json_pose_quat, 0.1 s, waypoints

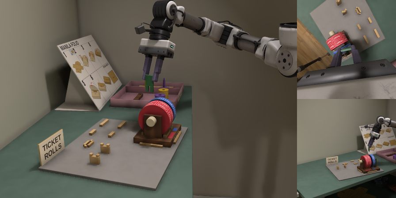R 681 137 201, 11 37 -92, 96 -27 1, 29. Camera 332 1039 429, 35 -89 -30, -93 -36 -2
{"arm": {"position": [0.681, 0.137, 0.201], "rotation": [0.115, -0.781, -0.593, -0.156], "gripper": 0.029}}

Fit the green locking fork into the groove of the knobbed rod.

{"arm": {"position": [0.656, 0.109, 0.200], "rotation": [0.135, -0.706, -0.682, -0.137], "gripper": 0.027}}
